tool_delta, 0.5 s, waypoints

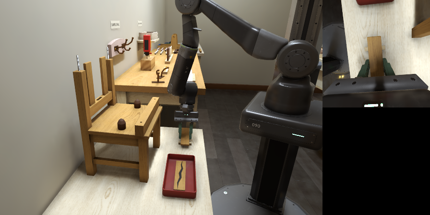R 120 511 930, -3 96 -28, -99 0 12, 37. Base. Camera 531, 0 37 93, 100 -1 0

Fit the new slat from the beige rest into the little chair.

R513501462499498497483 B500500500
